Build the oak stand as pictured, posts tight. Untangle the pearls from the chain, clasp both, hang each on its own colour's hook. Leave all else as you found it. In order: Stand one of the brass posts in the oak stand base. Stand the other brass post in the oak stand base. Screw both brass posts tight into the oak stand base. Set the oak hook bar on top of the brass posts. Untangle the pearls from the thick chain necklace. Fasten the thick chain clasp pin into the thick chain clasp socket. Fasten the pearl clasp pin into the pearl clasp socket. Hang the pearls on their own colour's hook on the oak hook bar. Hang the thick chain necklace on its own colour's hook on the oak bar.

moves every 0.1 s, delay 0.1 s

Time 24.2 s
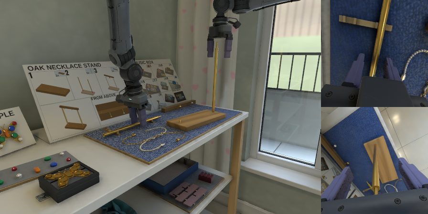C513 R565506504499600500550500414094e652437481 L478573469510599512576500435042e471444414

hold
L500500499499500501460
L499500499499500501460
L500500500500500500460
L500500500
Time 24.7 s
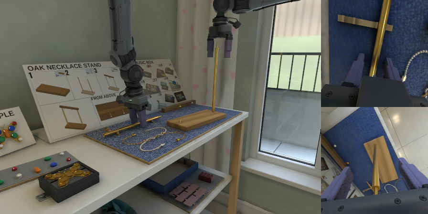C513 R565506504499600500550500414094e652437480 L478574469509599511576500435035e472445415

L500500500500500500472
hold
hold
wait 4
L500493500
L501486500
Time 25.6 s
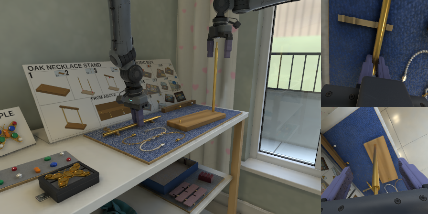C513 R565506504499600500550500414094e652437480 L478573469509599511576500435012e472445415

L503477500502499498500
L509470501505499496500
L516469500508498494500
L523471500511497492500
L527472501513497491500e493489468
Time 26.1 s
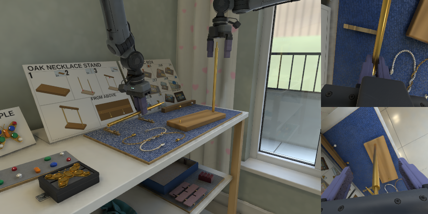C513 R565506504499600500550500414094e652437480 L484559469516597520578501437012e465440402

L529472502514497490500e495490470
L529472502514497490500
L529472501514497490500
L529471501514497490500
L528471501514497490500
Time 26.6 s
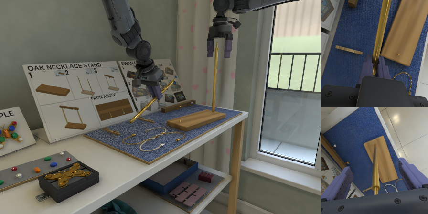C513 R565506504499600500550500414094e652437480 L500543470531583546582502442012e463435384

L528471502514497490500
L528472501514497490500
L525475500514497490500
L520478500514499490500
L514482500514501490500
